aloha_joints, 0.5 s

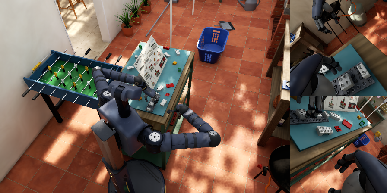R joints 86 43 -105 117 -124 43 -141, 474 -57 940, 1 1 -100, 65 76 1, 44, tips 15 17 124, 24 77 126, 6 76 125, -10 40 66, -21 39 59. L joints 73 70 -92 123 85 -42 -15, 418 192 937, 0 0 -100, -43 90 0, 56, tips 15 -12 124, 24 -82 126, 7 -82 125, -10 -40 60, -22 -40 55. Torso joints 735. Base. Camera -373 -751 2437, 40 51 -76, 73 -68 -7
[1.281, 1.229, -1.601, 2.154, 1.477, -0.737, -0.260, 0.58, 0.015, -0.012, 0.124, 0.024, -0.082, 0.126, 0.007, -0.082, 0.125, -0.010, -0.040, 0.060, -0.022, -0.040, 0.055, 1.509, 0.745, -1.834, 2.044, -2.162, 0.759, -2.459, 0.46, 0.015, 0.017, 0.124, 0.024, 0.077, 0.126, 0.006, 0.076, 0.125, -0.010, 0.040, 0.066, -0.021, 0.039, 0.059, 0.735, 0.000, 0.000, 0.000]

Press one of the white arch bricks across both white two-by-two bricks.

[1.255, 1.579, -1.547, 2.211, 1.399, -0.687, -0.008, 0.59, 0.015, -0.011, 0.124, 0.024, -0.083, 0.126, 0.006, -0.083, 0.125, -0.010, -0.040, 0.065, -0.021, -0.039, 0.059, 1.508, 0.746, -1.834, 2.043, -2.161, 0.757, -2.461, 0.46, 0.015, 0.017, 0.124, 0.024, 0.077, 0.126, 0.006, 0.076, 0.125, -0.010, 0.040, 0.066, -0.021, 0.039, 0.060, 0.735, 0.000, 0.000, 0.000]
